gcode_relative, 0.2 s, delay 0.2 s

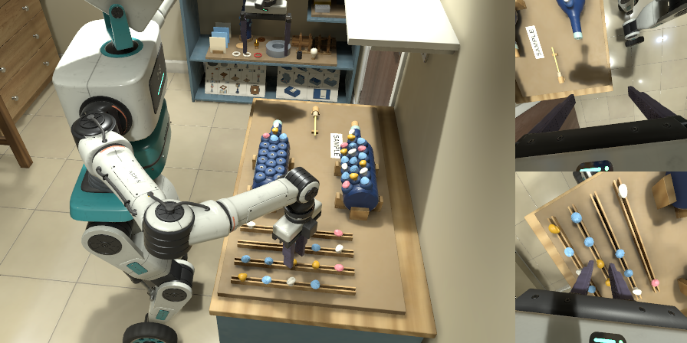R 486 -332 68, 0 0 -100, 66 75 0, 36. L 431 383 253, 0 0 -100, -99 12 0, 128. Base. Camera 385 -976 988, 1 72 -69, 100 -1 0

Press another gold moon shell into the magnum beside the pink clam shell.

T1 G91 G1 X0.3 Y0.2 Z-4.3 A0.0 B0.1 C13.0 S36.3
